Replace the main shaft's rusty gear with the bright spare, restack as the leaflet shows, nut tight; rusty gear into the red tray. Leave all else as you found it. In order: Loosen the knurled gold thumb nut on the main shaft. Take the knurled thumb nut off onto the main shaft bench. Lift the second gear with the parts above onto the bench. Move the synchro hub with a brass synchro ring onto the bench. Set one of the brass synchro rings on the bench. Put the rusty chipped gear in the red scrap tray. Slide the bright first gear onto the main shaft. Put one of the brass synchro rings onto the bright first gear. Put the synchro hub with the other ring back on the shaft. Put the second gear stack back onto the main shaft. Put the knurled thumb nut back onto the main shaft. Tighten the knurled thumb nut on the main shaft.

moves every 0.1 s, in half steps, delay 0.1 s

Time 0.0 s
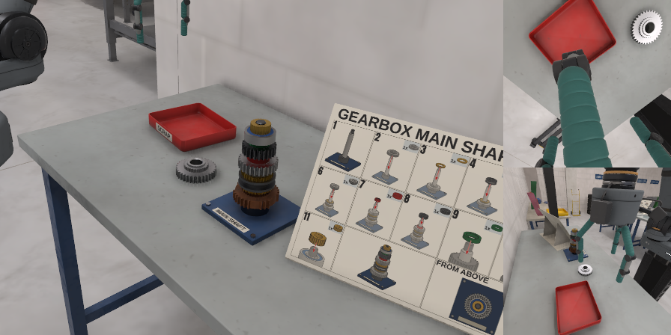C529 R442588562500600500568500426128e408507514

hold
R511500485500526500500
R526498464500566500460
R544498440500590500460
R556498419500598500460
R564498410500598500460
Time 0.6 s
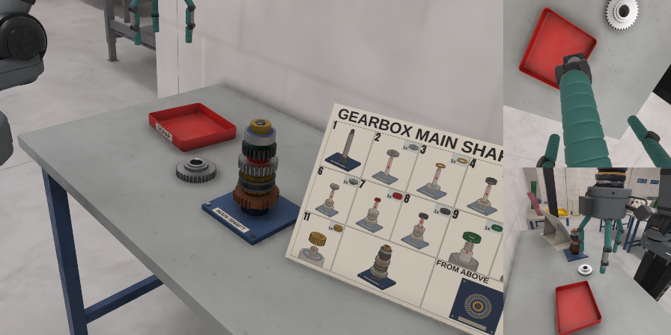C529 R448587553499600500524500403119e409506510

R564496410500598500460
R563496412500598500460
R563496412500598500460
R564498410500598500468
R567498409498598499500
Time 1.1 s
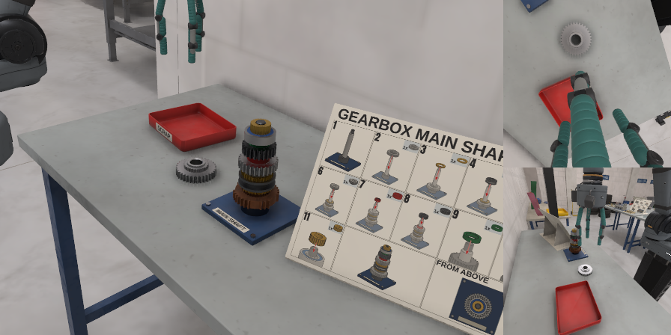C529 R465586528499600501436500423074e414504499

R566496411498596499500
R563496412500596500500
R564496410500598500500
R565498408498598499500
R564498410498598499500
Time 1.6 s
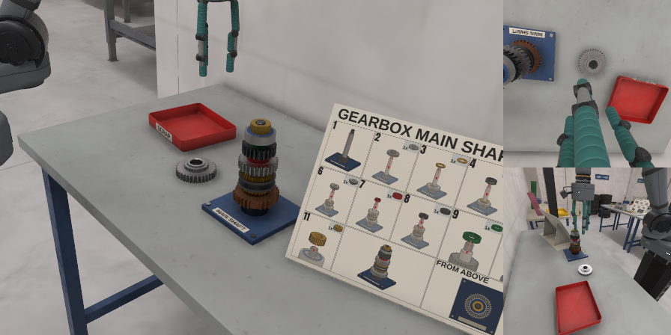C529 R483585503500600501400500505056e424506490

R563498412500598500500
R564496410500598500500
R564496410498598499500
R559498418499598497500
R550500434501596498500
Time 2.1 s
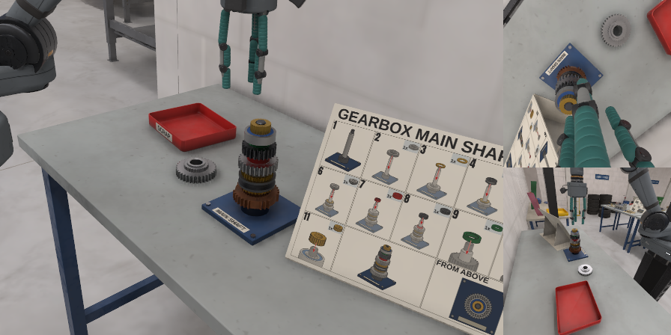C529 R500585479500600500445500583056e439512479

R531498458500570500500
R513500482498532499500
hold
hold
hold
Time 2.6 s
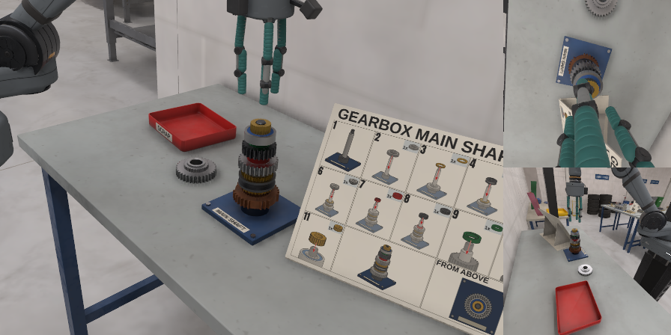C529 R505585471500600500483500599056e446517474

R501500498500500500500
R503504499500504500500
R507522504500514500500
R509544508502524501500
R508564507500530500500
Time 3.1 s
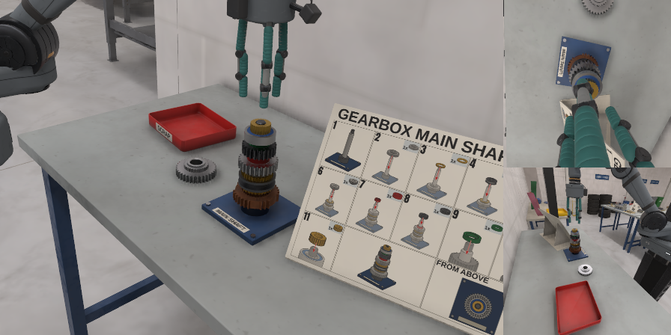C529 R506588472500600500490500600056e446518474

R503574502500532500490
R499560502500530500500
R498538499500526500460
R500516500498516499460
R500504500499506497460
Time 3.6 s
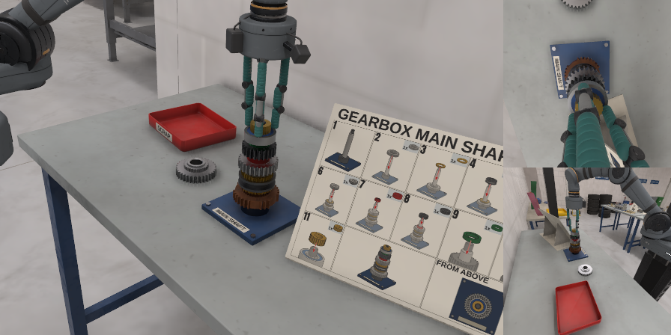C529 R506603472499600500517500599040e448523477

R501502498501500498460
R501502498500500500500
hold
hold
hold
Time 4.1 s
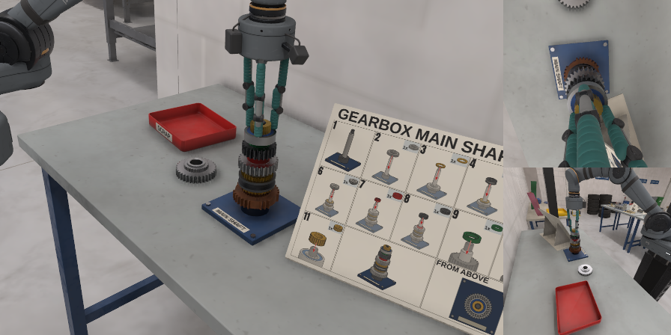C529 R506603472500600500518500598038e448523477

R501502498500450500500
R501502498498400499500
R501502498498380499500
R501500498498380499500
R501500498498378499500
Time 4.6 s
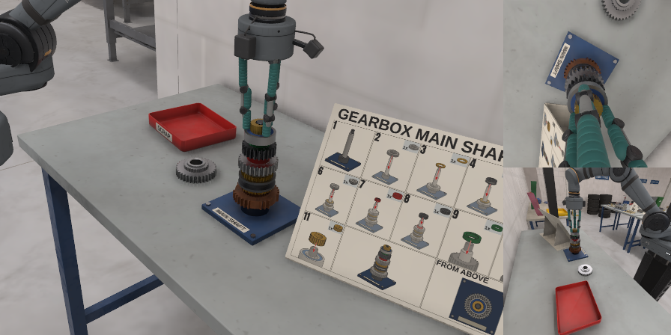C529 R506602472500600501451500587038e448521476

R501502498498378499500
R501502498498380499500
R501502498498380499500
R501502498498382499500
R501502498498382499500
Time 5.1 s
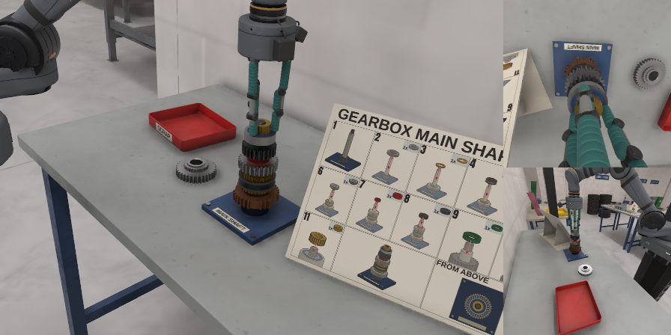C529 R506602472500600501400500493038e448518474

R501502498498380499500
R501502498498380499500
R501502498498380499500
R501502498498380499500
R501502498498380499500
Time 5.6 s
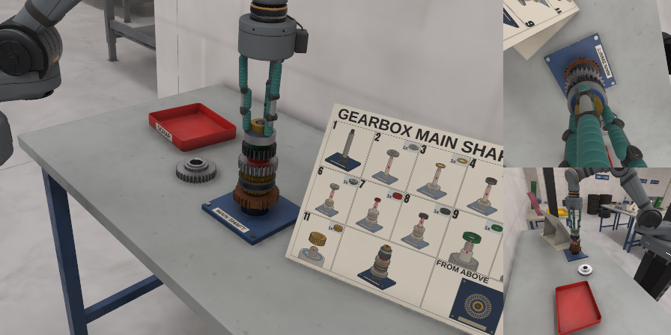C529 R506602472499600501463500407038e449516471

R501500498499380497500
R501500498499380497500
R501500498499380497500
R501500498499380497500
R501500498499380497500
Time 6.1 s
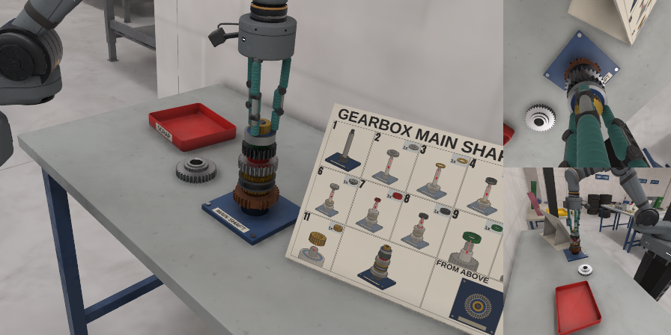C529 R506602472499600500568501426038e449515468

R501500498499380497500
R501500498499380497500
R501500498498380499500
R501500498500398500514
R501500498500480500500
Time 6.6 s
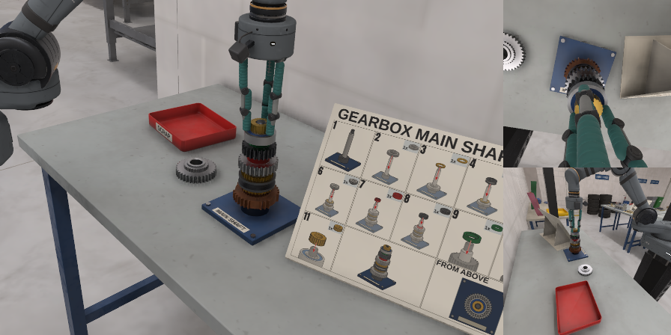C529 R506602472500600500596500528038e449514465

R501500498500568500500
R501500503500612500500
R500500504500620500500
R499500502500620500500
R500500500500620500500
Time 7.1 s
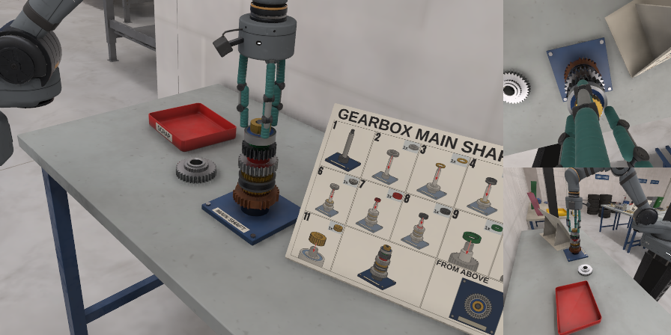C529 R506602472500600500591500459052e449514466

R501500498500620500500
R500500500500620500500
R500500500500620500500
R500500500500620500500
R500500500500620500500
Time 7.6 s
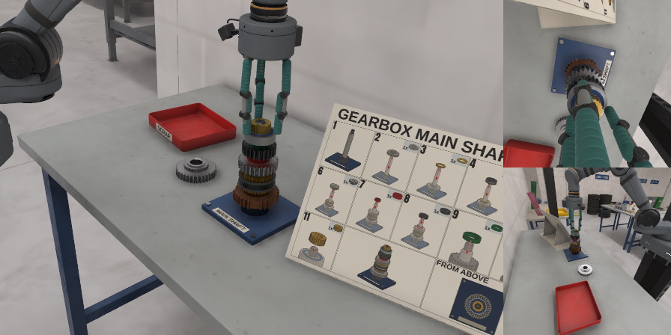C529 R506602472499600500502500400052e449515469

R500500500501620498500
R500500500498618499500
R499500502500618500500
R499500502500620500500
R500500500500620500500
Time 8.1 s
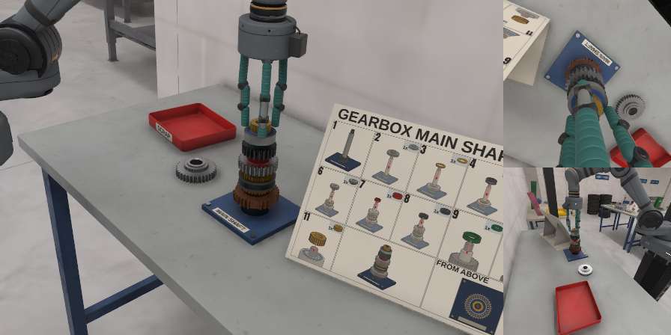C529 R506602472500600500416500445052e448517472

R501500498500620500500
R501500498500618500500
R500500500500618500500
R499500502500620500500e494516515
R500500500498620499500
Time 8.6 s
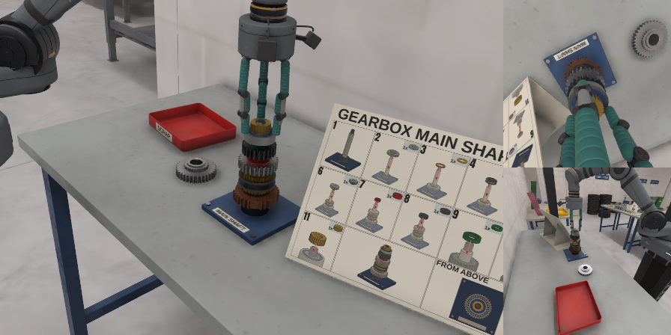C529 R506602472500600501420499560052e448519474

R499500502500620500460
R500500500500620500460
R501502498500612500460
R501500498500570500460
R499500502500524500460
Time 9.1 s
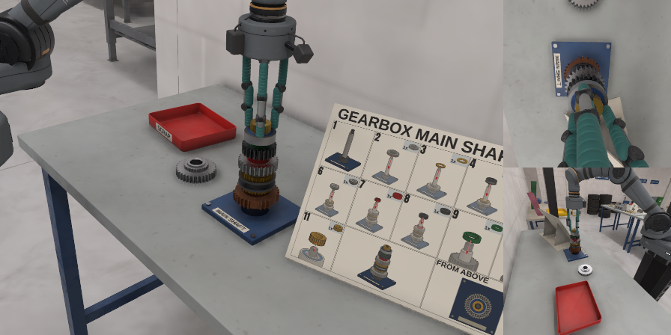C529 R506602472500600500514500599039e448523477

hold
hold
hold
hold
R501500498500450500500
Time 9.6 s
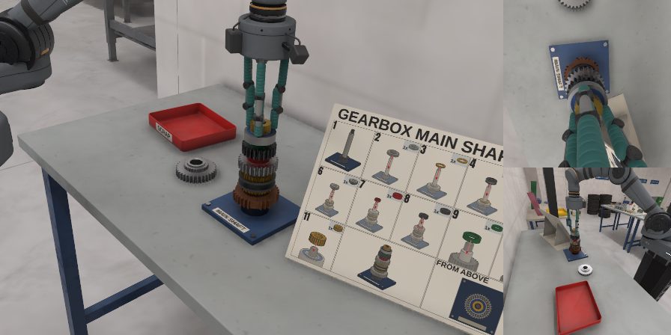C529 R506602472500600500518500598037e448523477

R501500498498400499500
R501500498498382499500
R501500498498382499500
R501500498498380499500
R501500498498380499500
